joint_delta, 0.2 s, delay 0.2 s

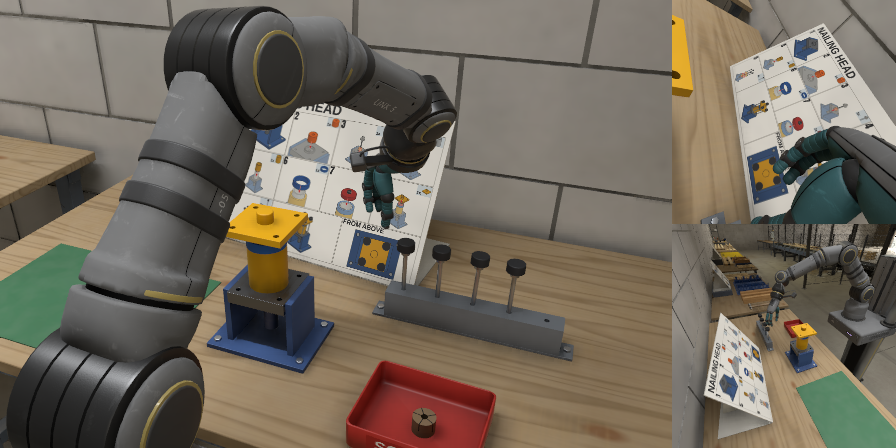R joints 2 35 -13 82 49 47 -76, 596 -17 192, 0 0 -100, 81 59 0, 40, tips 12 13 104, 20 66 105, 5 66 105. Torso joints 569. Base. Camera -177 -264 605, 82 33 -47, 38 -92 0

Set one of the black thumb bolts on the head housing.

R539594501414521488504500t500500500i500500500m500500500 B500500500
